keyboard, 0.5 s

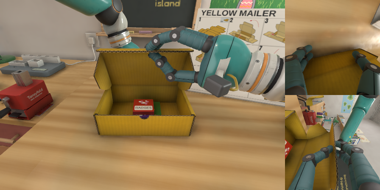R 26 72 270, -87 -6 49, 1 -99 -11, 0, tips 0 -6 144, 12 10 147, -12 6 146. L -11 225 399, 31 95 -1, 94 -31 -12, 105, tips 0 62 146, 12 -60 147, -12 -60 147. Base. Head 0 32. Camera 267, 0 53 85, 100 0 0

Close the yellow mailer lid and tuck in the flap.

R> d1 f22 w5 i25 e1 thumb 0 0 1 index 0 -1 -1 middle 0 1 1
